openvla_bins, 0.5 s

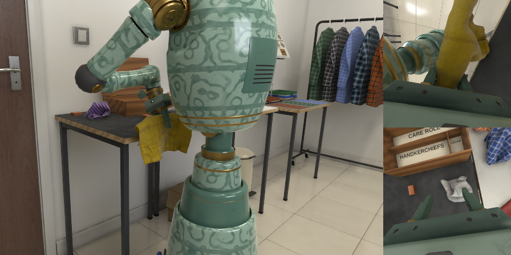R -53 -227 1570, -38 79 48, 66 -14 74, 70. L -108 -2 1172, 27 96 -6, -69 24 68, 39. Base. Camera 1094, 4 -97 -22

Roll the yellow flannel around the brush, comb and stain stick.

128 128 128 128 128 128 162 128 111 125 129 128 130 78 128 128 128
